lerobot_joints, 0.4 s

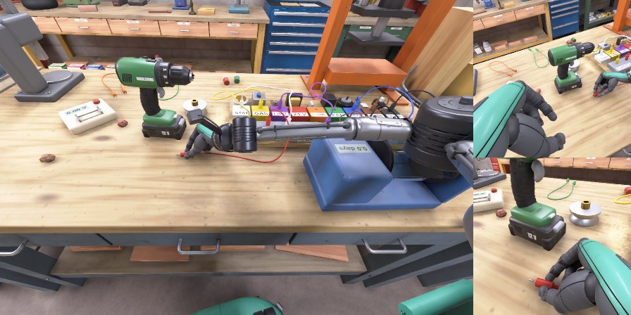R joints 88 44 -99 111 34 -39 110, 531 9 13, 7 62 -78, 100 -6 4, 1, tips 18 35 124, 16 57 126, 6 44 72, -9 40 63, -21 39 57. L joints 15 99 16 107 129 -71 12, 425 297 280, -16 -45 -88, -95 31 1, 10, tips 15 -29 124, 15 -65 126, 7 -43 74, -10 -40 66, -22 -39 59. Torso joints 247. Base. Head -14 40. Camera 133 -21 399, 66 -19 -73, -25 -97 3
{"right_j1.pos": 87.7, "right_j2.pos": 44.3, "right_j3.pos": -98.8, "right_j4.pos": 111.3, "right_j5.pos": 33.6, "right_j6.pos": -39.4, "right_j7.pos": 110.4, "right_grip.pos": 1, "right_thumb_x.pos": 18.0, "right_thumb_y.pos": 34.6, "right_thumb_z.pos": 124.5, "right_index_x.pos": 16.1, "right_index_y.pos": 57.3, "right_index_z.pos": 125.7, "right_middle_x.pos": 6.0, "right_middle_y.pos": 43.8, "right_middle_z.pos": 71.5, "right_ring_x.pos": -9.5, "right_ring_y.pos": 40.1, "right_ring_z.pos": 63.0, "right_little_x.pos": -20.8, "right_little_y.pos": 38.8, "right_little_z.pos": 56.9, "left_j1.pos": 15.4, "left_j2.pos": 99.4, "left_j3.pos": 15.7, "left_j4.pos": 106.5, "left_j5.pos": 129.1, "left_j6.pos": -70.8, "left_j7.pos": 12.1, "left_grip.pos": 11, "left_thumb_x.pos": 15.4, "left_thumb_y.pos": -28.7, "left_thumb_z.pos": 124.1, "left_index_x.pos": 15.1, "left_index_y.pos": -64.8, "left_index_z.pos": 125.8, "left_middle_x.pos": 6.6, "left_middle_y.pos": -43.2, "left_middle_z.pos": 73.7, "left_ring_x.pos": -10.3, "left_ring_y.pos": -40.3, "left_ring_z.pos": 65.7, "left_little_x.pos": -21.7, "left_little_y.pos": -38.9, "left_little_z.pos": 59.4, "t1.pos": 247.3, "forward.pos": 0.0, "left.pos": 0.0, "turn_left.pos": 0.0, "pan.pos": -14.3, "tilt.pos": 40.2}

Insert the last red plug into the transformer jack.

{"right_j1.pos": 89.7, "right_j2.pos": 44.9, "right_j3.pos": -98.1, "right_j4.pos": 112.6, "right_j5.pos": 37.1, "right_j6.pos": -41.1, "right_j7.pos": 108.6, "right_grip.pos": 0, "right_thumb_x.pos": 16.5, "right_thumb_y.pos": 45.2, "right_thumb_z.pos": 120.9, "right_index_x.pos": 17.5, "right_index_y.pos": 46.5, "right_index_z.pos": 121.8, "right_middle_x.pos": 6.0, "right_middle_y.pos": 44.0, "right_middle_z.pos": 66.6, "right_ring_x.pos": -9.5, "right_ring_y.pos": 40.1, "right_ring_z.pos": 59.4, "right_little_x.pos": -20.2, "right_little_y.pos": 38.8, "right_little_z.pos": 53.9, "left_j1.pos": 15.7, "left_j2.pos": 99.3, "left_j3.pos": 15.6, "left_j4.pos": 106.6, "left_j5.pos": 129.0, "left_j6.pos": -71.0, "left_j7.pos": 12.2, "left_grip.pos": 11, "left_thumb_x.pos": 15.3, "left_thumb_y.pos": -28.7, "left_thumb_z.pos": 124.1, "left_index_x.pos": 15.0, "left_index_y.pos": -64.1, "left_index_z.pos": 125.8, "left_middle_x.pos": 6.5, "left_middle_y.pos": -43.2, "left_middle_z.pos": 73.9, "left_ring_x.pos": -10.5, "left_ring_y.pos": -40.6, "left_ring_z.pos": 64.9, "left_little_x.pos": -20.7, "left_little_y.pos": -38.9, "left_little_z.pos": 58.7, "t1.pos": 247.2, "forward.pos": 0.0, "left.pos": 0.1, "turn_left.pos": 0.0, "pan.pos": -14.3, "tilt.pos": 40.2}
